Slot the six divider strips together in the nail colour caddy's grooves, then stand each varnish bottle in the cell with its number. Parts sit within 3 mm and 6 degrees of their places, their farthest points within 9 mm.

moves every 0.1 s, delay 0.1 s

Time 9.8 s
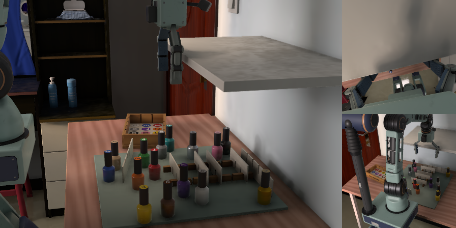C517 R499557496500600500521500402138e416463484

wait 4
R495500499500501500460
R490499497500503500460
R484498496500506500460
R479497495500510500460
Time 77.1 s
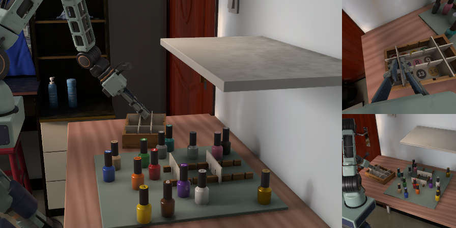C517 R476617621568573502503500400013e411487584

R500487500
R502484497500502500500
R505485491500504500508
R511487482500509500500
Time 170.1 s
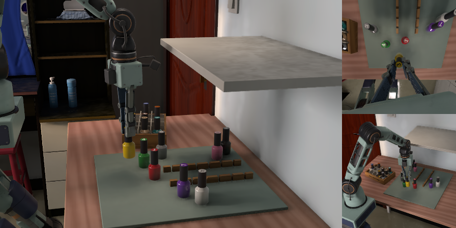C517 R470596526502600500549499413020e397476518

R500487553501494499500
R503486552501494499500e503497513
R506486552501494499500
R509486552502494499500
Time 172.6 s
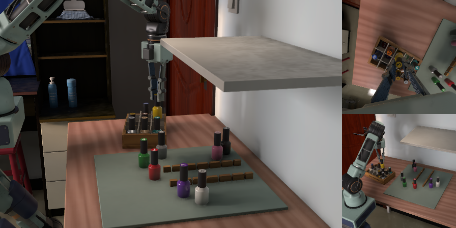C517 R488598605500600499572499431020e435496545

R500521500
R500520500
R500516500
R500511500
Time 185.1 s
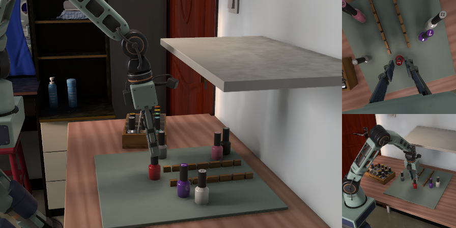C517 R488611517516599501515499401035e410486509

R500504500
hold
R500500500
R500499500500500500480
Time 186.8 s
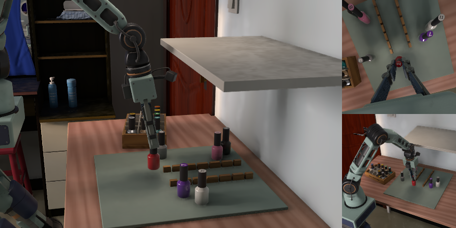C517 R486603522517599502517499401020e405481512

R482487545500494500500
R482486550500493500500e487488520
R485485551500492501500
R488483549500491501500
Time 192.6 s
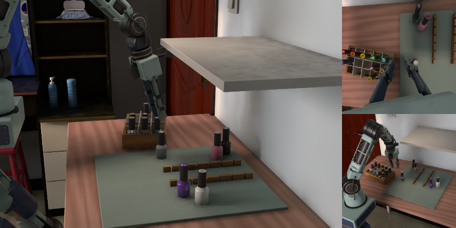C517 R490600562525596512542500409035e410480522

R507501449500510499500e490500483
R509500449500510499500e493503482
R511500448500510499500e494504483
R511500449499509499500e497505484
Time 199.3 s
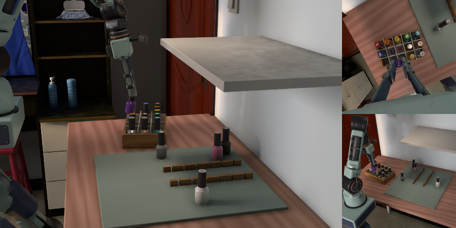C517 R471594612527596499502498400020e410477551

R523506518501500490500
R514507509501500494500
R507504502
hold
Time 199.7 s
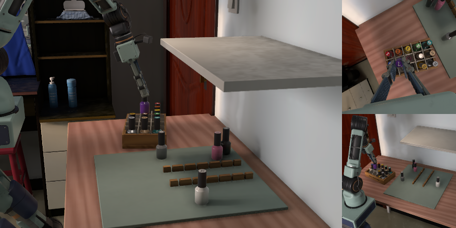C517 R477596615534594500502499400020e413479556

R500500499
hold
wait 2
R501504500
R501509500
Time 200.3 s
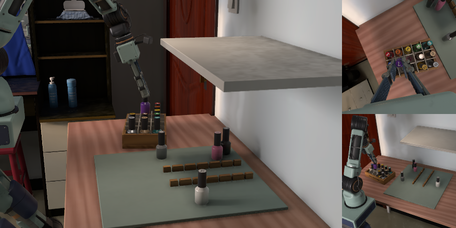C517 R477596615534594500502499400020e414479556

R501515500
R500520500
R500522500
R499521500
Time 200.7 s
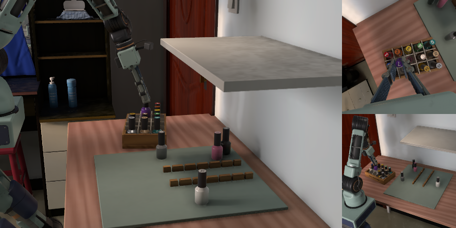C517 R477605615534594500502499400020e418482559

R500515499e509507504
R500511500e507506502
R500507500e504504502
R500505500500500500510
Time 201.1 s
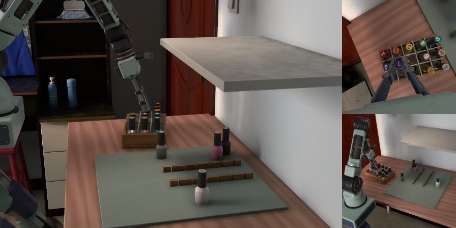C517 R477610615534594500502499400020e420485561

R500502500500500500507
hold
R500500500
hold
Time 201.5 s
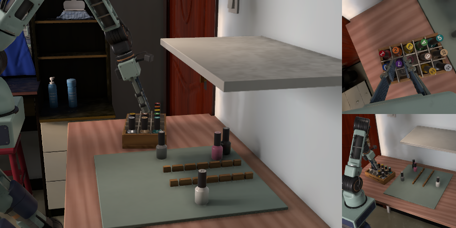C517 R477611615534594500502499400027e421485561

hold
R500492500
R500484499
R500481498
R502482495500501499508
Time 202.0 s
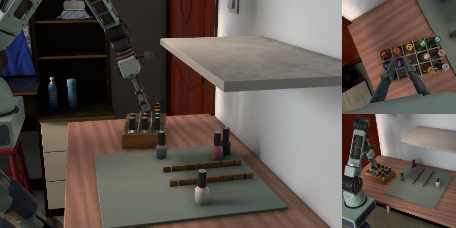C517 R477605615535594500502499400027e418483559

R506486482499504497500
R510490467499507496500
R514494456500510495500
R516496451500512494500
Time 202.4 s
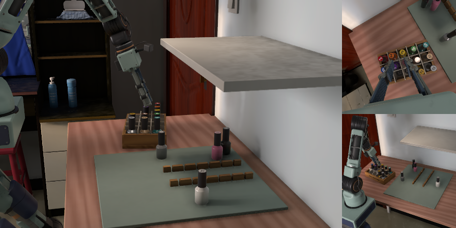C517 R480601605539592497494499400035e411478555

R516497449499512494500e490493490
R517497448498512494500e493495490
R517499448498512494500
R517499449498512494500
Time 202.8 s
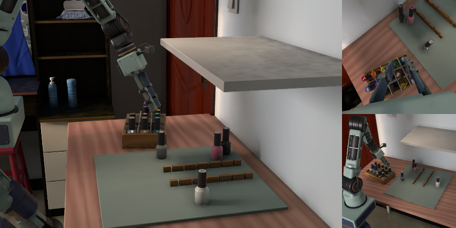C517 R488600579546588487474499403035e408476551

R516499449498512494500
R517500447497513494500
R516501448497512494500
R516501449497511494500
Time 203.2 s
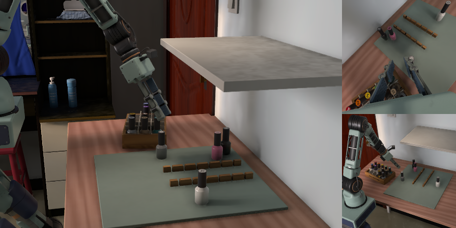C517 R495599560550583477459499409035e408476549

R515501448497511495500
R516501448497511495500e511506490
R516502448496511495500
R515502447496510495500
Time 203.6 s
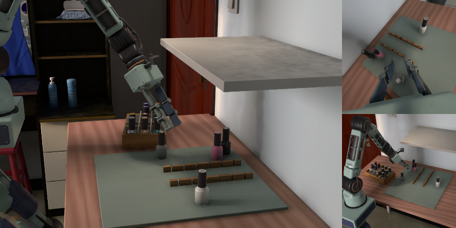C517 R502600534551578463443499418035e413478546

R515501448496510495500
R514501447496510495500
R514501448496509496500
R514500447496509496500
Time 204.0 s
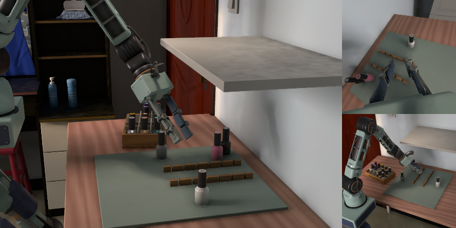C517 R508601514550573453433499426035e419482542

R514500449496509496500
R513502452496508496500
R510504466497506497500
R507505480
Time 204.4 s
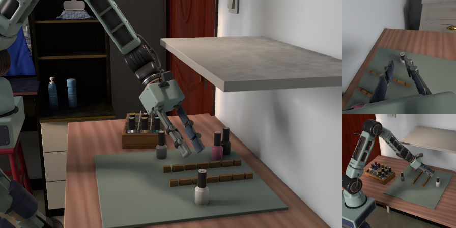C517 R514602491547567443423499436035e426487538

R503503492499501499500
hold
hold
hold
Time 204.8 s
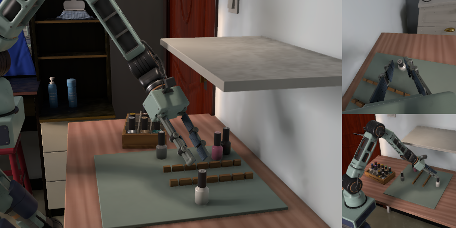C517 R514602489547566442423499437035e427488537

R503508497
R505515494
R507520492
R507518492
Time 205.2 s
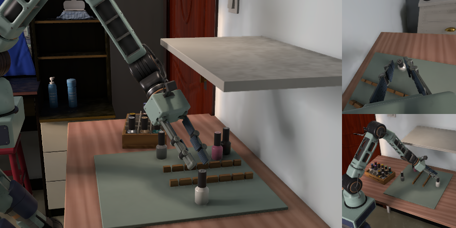C517 R516607487547566442423499437035e431492536

R505514494
R503509497
hold
hold
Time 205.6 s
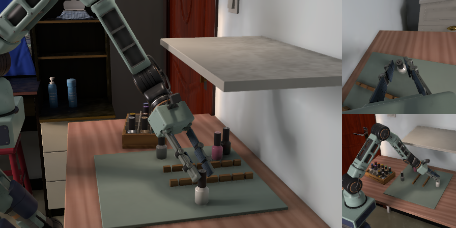C517 R518612485547566442423499437035e434495534

hold
R500500500500500500480
hold
hold
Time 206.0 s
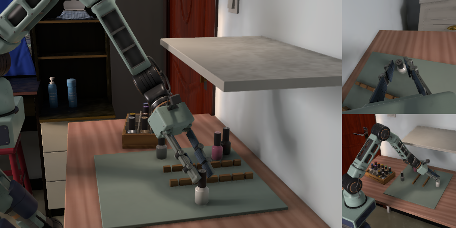C517 R518612485547566442423499437029e434495534

hold
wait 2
R500500500500500500492
hold
hold
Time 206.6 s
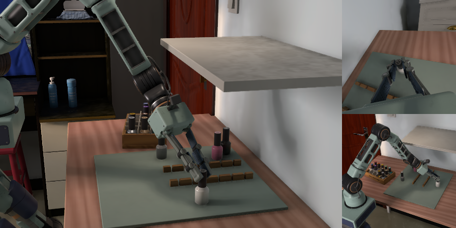C517 R518612485547566442423499437020e434495534

hold
hold
R500492500
R500485501
R499482503
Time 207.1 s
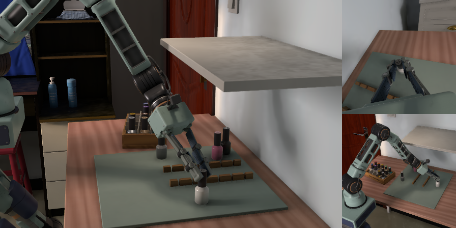C517 R518609485547566442423499437020e432494535

R497482507500499500500
R492482520500497500500
R488482533499496500500
R484483543499495500500
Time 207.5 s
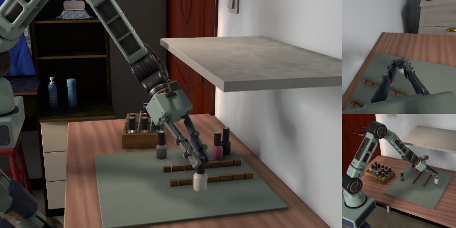C517 R515602491549566443425500434020e426487538

R482485547499494500500
R481485548500494499500
R482486550500495499500
R482487551500495500500
